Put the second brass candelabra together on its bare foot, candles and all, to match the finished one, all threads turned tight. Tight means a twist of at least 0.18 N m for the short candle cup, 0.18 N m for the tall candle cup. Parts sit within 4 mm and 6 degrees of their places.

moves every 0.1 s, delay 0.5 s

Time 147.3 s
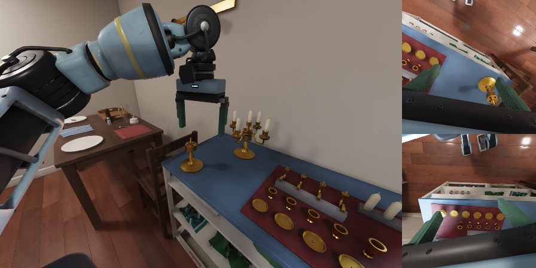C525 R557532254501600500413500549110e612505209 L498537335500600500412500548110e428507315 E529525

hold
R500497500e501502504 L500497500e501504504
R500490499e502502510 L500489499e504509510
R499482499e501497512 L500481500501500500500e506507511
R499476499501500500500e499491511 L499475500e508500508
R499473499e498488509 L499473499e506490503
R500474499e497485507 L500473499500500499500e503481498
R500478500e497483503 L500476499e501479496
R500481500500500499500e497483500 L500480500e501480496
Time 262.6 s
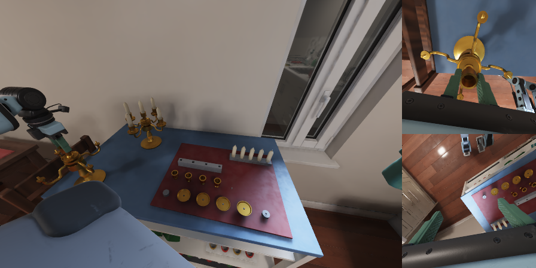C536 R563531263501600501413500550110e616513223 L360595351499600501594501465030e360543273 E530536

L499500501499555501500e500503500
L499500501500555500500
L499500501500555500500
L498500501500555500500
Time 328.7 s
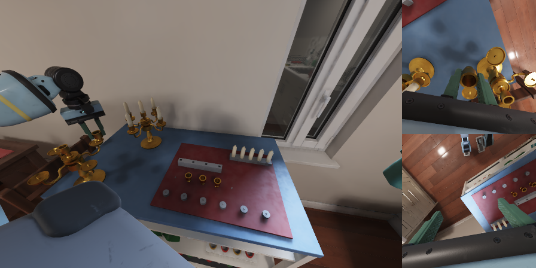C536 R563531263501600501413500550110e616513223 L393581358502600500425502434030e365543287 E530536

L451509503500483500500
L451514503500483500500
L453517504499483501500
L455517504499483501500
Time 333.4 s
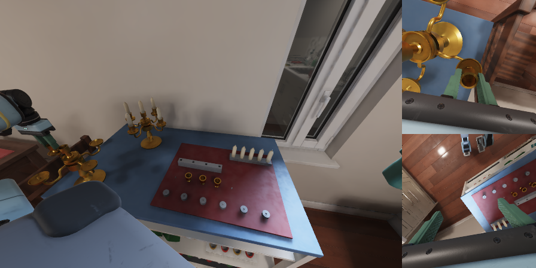C536 R563531263501600501413500550110e616513223 L334601360504600499403504523030e368545293 E530536

L501501499501552498500
L501501499502552498500
L501501499502552498500
L501501499501553498500
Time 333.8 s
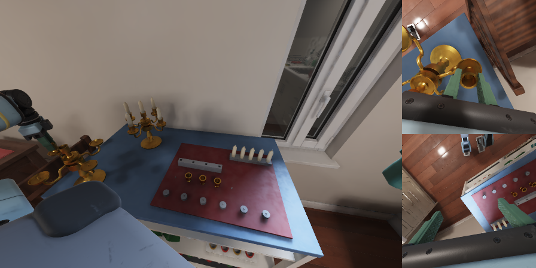C536 R563531263501600501413500550110e616513223 L334601360503600499448502586030e367545292 E530536

L501501500501549499500
L501501500501530499500
L501501499500511499500
hold
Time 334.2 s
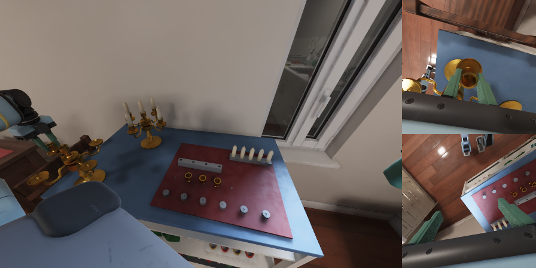C536 R562530263501600501413500550110e616512223 L334601360504600499524500597030e367545292 E530536

hold
L500500500500500500500
hold
hold
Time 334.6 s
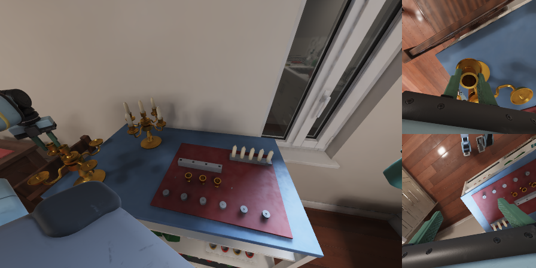C536 R562531263501600501413500550110e616513223 L334601360504600499578498562030e368545293 E530536

hold
L500500500500500500512
hold
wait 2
L500500500500498500500
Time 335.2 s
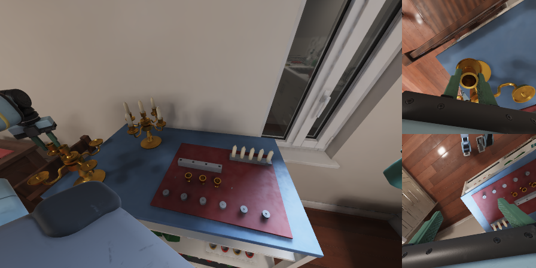C536 R562531263501600501413500550110e616513223 L334601360503600499580498560030e368545292 E530536

L500501500499480500500
L500501499498459500500
L501501499497449500500
L500500500497446501500
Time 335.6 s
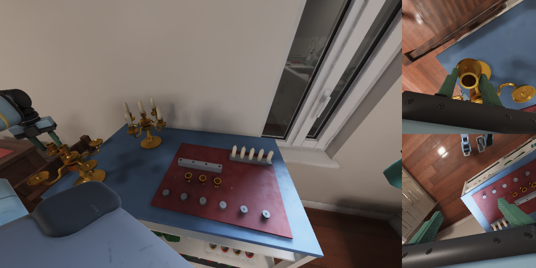C536 R562530263501600501413500550110e616513223 L334601360503600499580498560042e367545292 E530536

L500500501498446501500
L500500500498446501500
L500500499497446501500
L500500500497446501500
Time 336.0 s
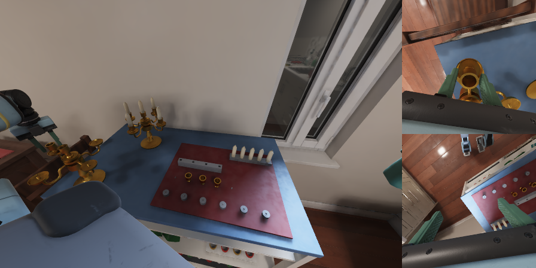C536 R562530263501600501413500550110e616513223 L334601360504600499550499587042e368545293 E530536

L500500500498446501500
L500500500498446501500
L500500500497446501500
L501500500497446501500
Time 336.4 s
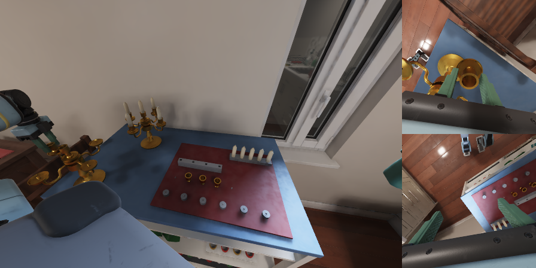C536 R562530263501600501413500550110e616513223 L334601360504600499470503595042e368545293 E530536

L500501500497446501500
L500500500498446501500
L500500500498446501500
L500500500497445501500
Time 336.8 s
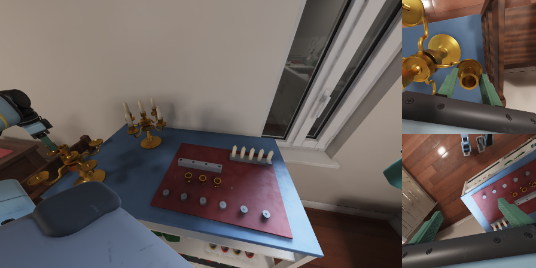C536 R562530263501600501413500550110e616513223 L334601360505600499410505543042e368545293 E530536

L500500500497446501500
L500500500498446501500
L500500500498446501500e498503498
L500500500497446501500
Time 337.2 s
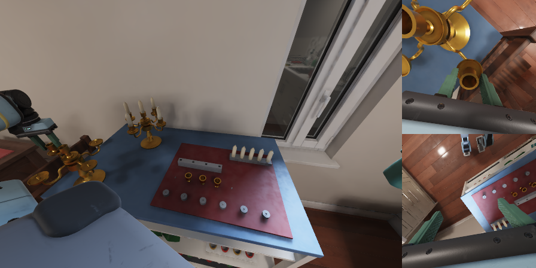C536 R562531263501600501413500550110e616513223 L334601360504600499407504463042e368545293 E530536

L500500501498446501500
L500500500497446501500
L500500500497446501500
L500500500498446501500
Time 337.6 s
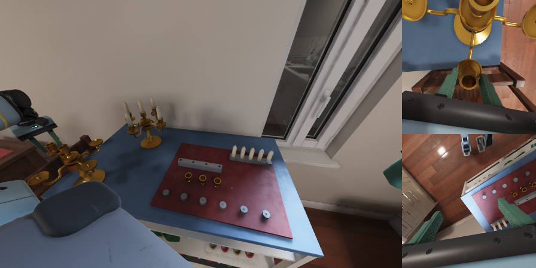C536 R562531263501600501413500550110e616513223 L334601360504600499464501407042e368544292 E530536

L500500500498446502500
L500500500497446502500
L500500500498446501500
L500500500498447501500
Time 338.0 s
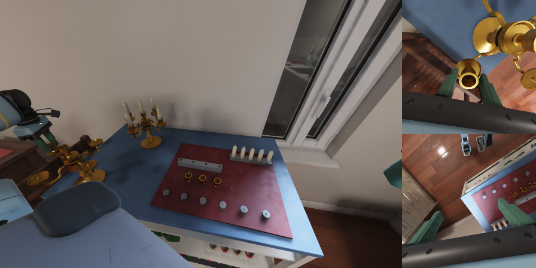C536 R562530263501600501413500550110e616513223 L334601360504600499543497410042e368545293 E530536

L500500500498464501500
L500500500499486500500
L500500500500497500500
L500500500500500500460
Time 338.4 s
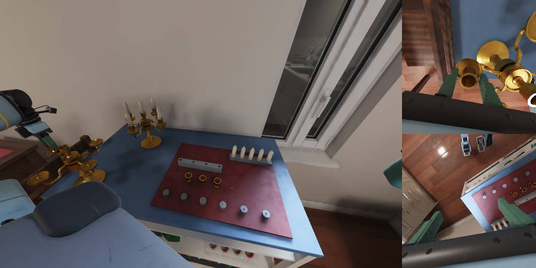C536 R562530263501600501413500550110e616513223 L334601360504600498595496470042e368545293 E530536

L500500500500500500460
L500500500500500500466
hold
L500500500500502500500
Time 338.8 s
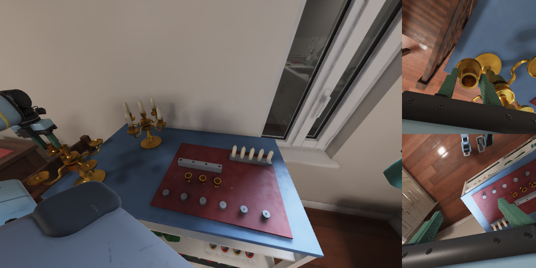C536 R562530263501600501413500550110e616512223 L334601360504600498599496513042e368545293 E530536

L500500500501519499500
L500500500502540499500
L500500500503551499500
L501500500503554498500
L501500500502554498500
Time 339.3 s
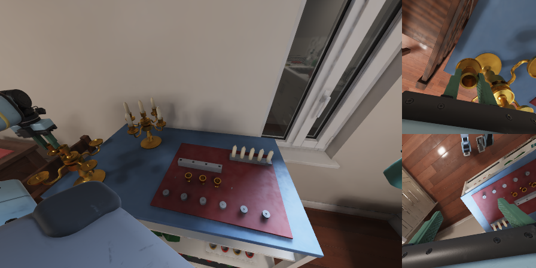C536 R562530263501600501413500550110e616513223 L334601360504600498599496513030e368545293 E530536

L501500500502554498500
L501500500502554498500
L501500500502554498500
L501500500502554498500
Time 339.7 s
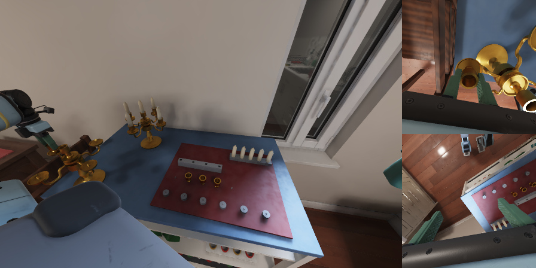C536 R562530263501600501413500550110e616513223 L334601360503600499593496464030e368544292 E530536

L501500499502555498500
L501500499502555498500
L501500499501554498500
L501500499501554498500
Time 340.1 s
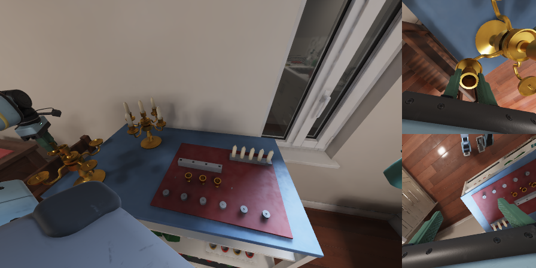C536 R562530263501600501413500550110e616513223 L334601360503600499537498407030e368544292 E530536

L501500499502554498500
L501500499502554498500
L501500499502554498500e499505501
L501500499502555498500
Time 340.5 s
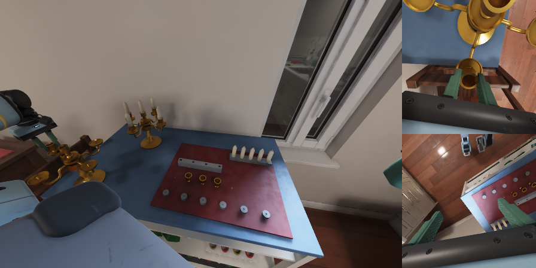C536 R562530263501600501413500550110e616512223 L334601360503600500456501410030e367544292 E530536

L501500500502555498500
L501500499502554498500
L501500499502554498500
L501500499502554498500
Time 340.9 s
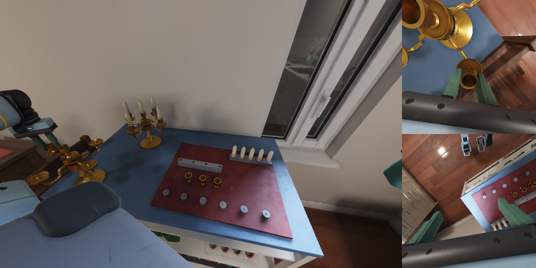C536 R562530263501600501413500550110e616513223 L334601360504600499405503470030e368544292 E530536

L501500499502554498500
L500500499501555498500
L500500500501555498500
L500500500502554498500
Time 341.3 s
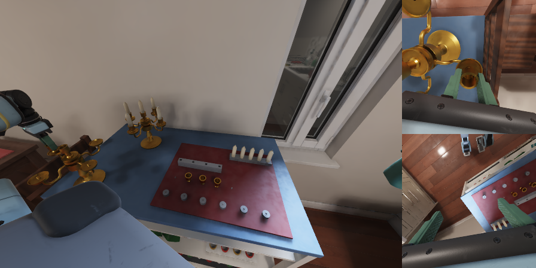C536 R562530263501600501413500550110e616513223 L334601360503600499413503550030e367545292 E530536

L500500500502554499500
L500500500502554499500
L500500500502553499500
L500500500502536499500
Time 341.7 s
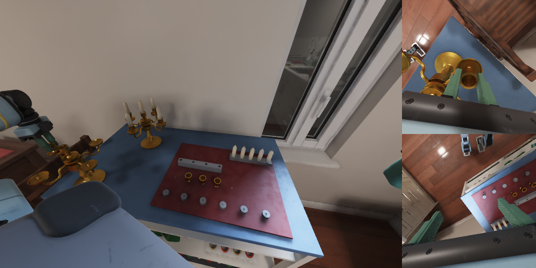C536 R562530263501600501413500550110e616513223 L334602360504600499478502598030e367545292 E530536

L500500500501514499500
hold
hold
L500500500500500500512
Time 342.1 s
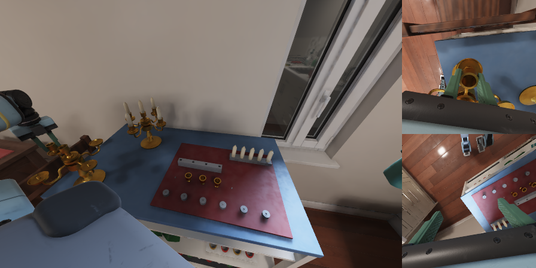C536 R562530263501600501413500550110e616513223 L334602360504600499556499583030e368545293 E530536

hold
hold
L500500500500500499500
L500500500500492499500
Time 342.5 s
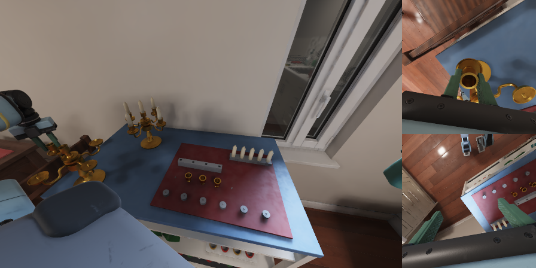C536 R562530263501600501413500550110e616513223 L334602360504600499579498561030e368545293 E530536

L500500500499471500500
L500500500497453501500
L500500500497447501500
L500501500497446502500
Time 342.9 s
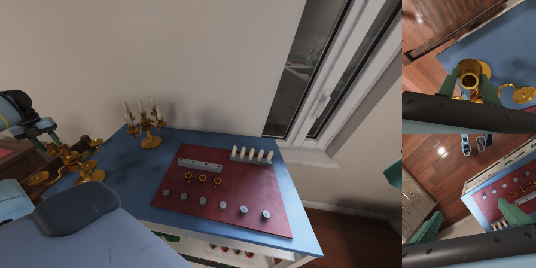C536 R562530263501600501413500550110e616513223 L334602360503600499579498561042e368545292 E530536

L500500500497445502500
L500500500498446501500
L500500500498446501500
L500500500498446501500
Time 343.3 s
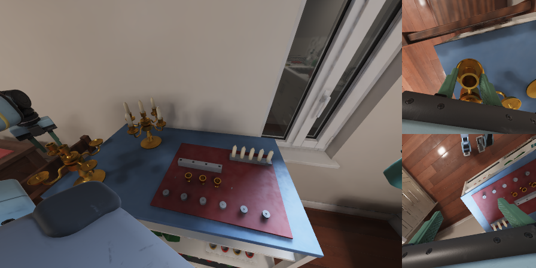C536 R562530263501600501413500550110e616513223 L334601360505600499550499587042e368545293 E530536

L500500500497446501500
L500499499497446501500e499503500
L500500500498446501500
L500500500498446501500
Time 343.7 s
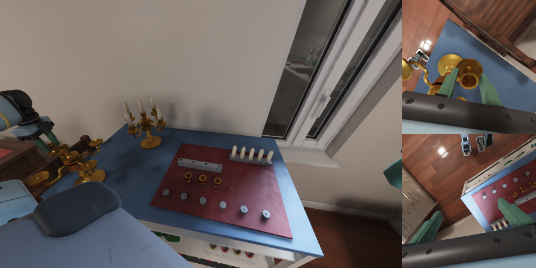C536 R562530263501600501413500550110e616513223 L334602360504600499471503596042e368545293 E530536

L500500500497446501500
L500500500497446501500
L500500500498446501500
L500500500498446501500
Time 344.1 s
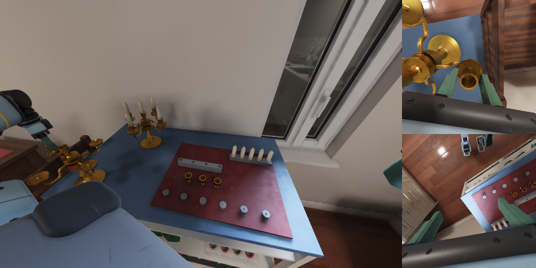C536 R562530263501600501413500550110e616513223 L334601360504600498410505544042e368545293 E530536

L500500500498446501500
L500500500497446501500
L500499500497445501500
L500500500498446501500
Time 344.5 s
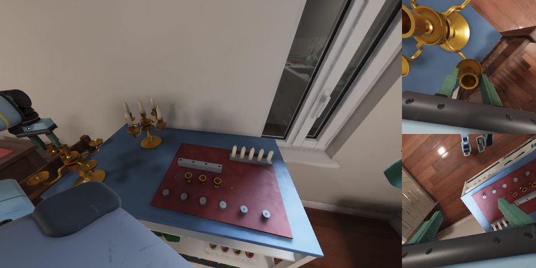C536 R562530263501600501413500550110e616512223 L334601360504600498407503464042e368545293 E530536

L499500500498446501500
L500500500498446501500
L500500500497446501500
L500500500497446501500
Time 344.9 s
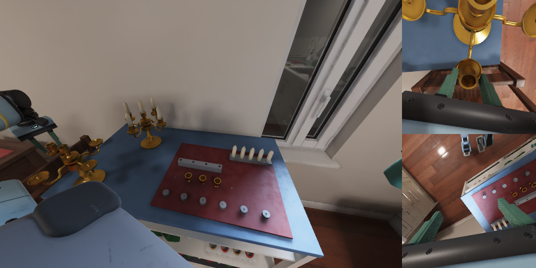C536 R562530263501600501413500550110e616512223 L334601360504600499463500407042e368545293 E530536

L500500500498446501500
L500500500498446502500
L499499500497445502500e500503499
L500500500498454501500
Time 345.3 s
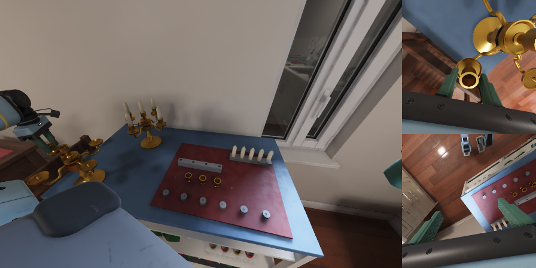C536 R562530263501600501413500550110e616512223 L334601360504600499543497410042e368544293 E530536

L500500501499476500500
L500500500499493500500
L500500500500499500500
L500500500500500500460
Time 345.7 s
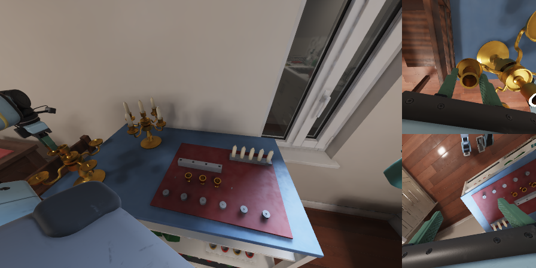C536 R562530263501600501413500550110e616512223 L334601360504600499595496470042e368544293 E530536

L500500500500500500460
L501500500500501500464
hold
L499500500501508500500
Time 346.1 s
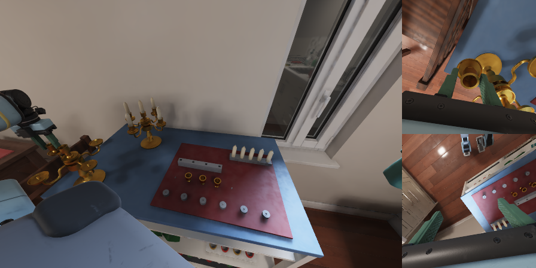C536 R562531263501600501413500550110e616513223 L333601360504600498599496512042e368545293 E530536

L499500500502529499500
L499500500502547499500
L499500500502554499500
L499500500503554499500
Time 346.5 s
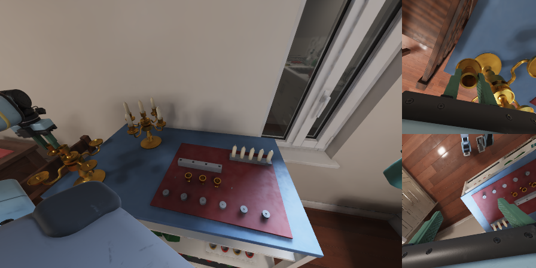C536 R562531263501600501413500550110e616513223 L334601360504600498599496512030e368545293 E530536

L500500500503554498500
L500500500502554498500
L500500500502554498500
L500500500502555498500
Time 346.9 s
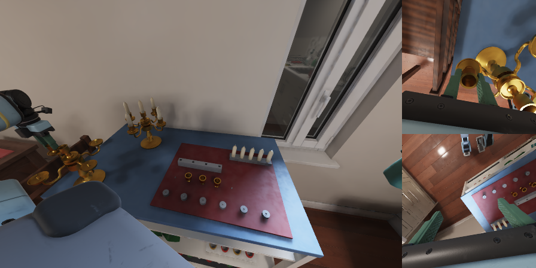C536 R562530263501600501413500550110e616513223 L334601360504600499596496473030e368545293 E530536

L500500499502554498500
L500500499502554499500
L500500499502554499500
L500500500502555499500
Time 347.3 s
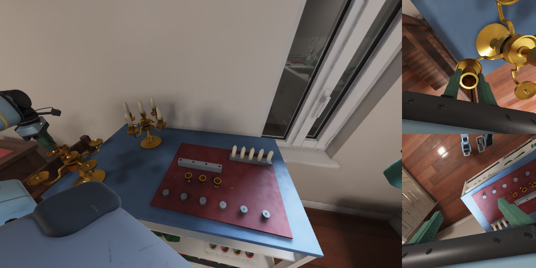C536 R562530263501600501413500550110e616513223 L334601360504600499546498411030e368545293 E530536

L500500500502554498500
L499500500502554498500
L499500500502555498500
L500500500502554499500
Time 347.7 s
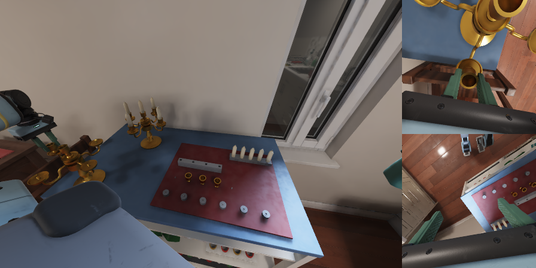C536 R562530263501600501413500550110e616513223 L334601360504600499466501406030e367544292 E530536

L500500500503554499500
L500500499503554498500
L499500500502554498500
L499500500502554498500e501504501
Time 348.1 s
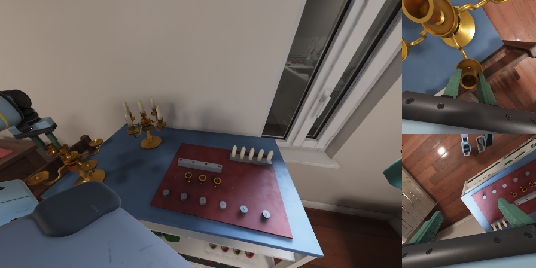C536 R562531263501600501413500550110e616513223 L334601360504600499408503461030e368545293 E530536

L499500499502554498500
L500500499502555498500
L499500499502555499500
L499500499502554499500
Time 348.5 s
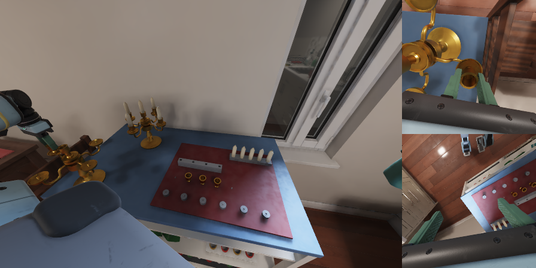C536 R562530263501600501413500550110e616513223 L334601360504600499409504541030e368544292 E530536

L499500500502554499500
L499500500502554499500
L499500500502554499500
L499500500502546499500
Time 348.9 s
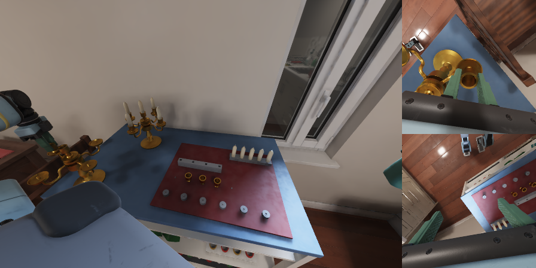C536 R562530263501600501413500550110e616513223 L334601360504600499468502595030e368545292 E530536

L499500500501525499500
hold
hold
L499500500500499500512
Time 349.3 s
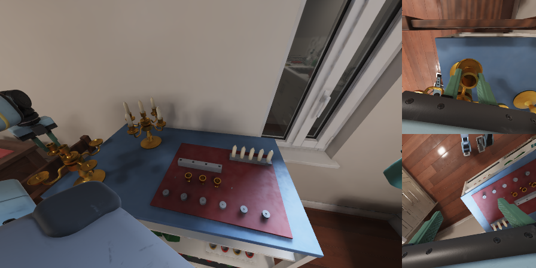C536 R562530263501600501413500550110e616513223 L334601360504600499548499588030e368545293 E530536

hold
hold
hold
L501500500500499500500
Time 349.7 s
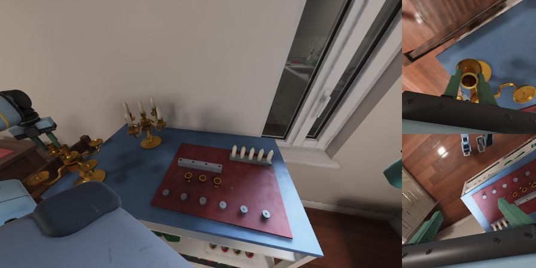C536 R562530263501600501413500550110e616513223 L334602360504600499580498560030e368545293 E530536

L501500500499482500500
L500500500498460501500
L500500500498448501500
L500500500498446501500
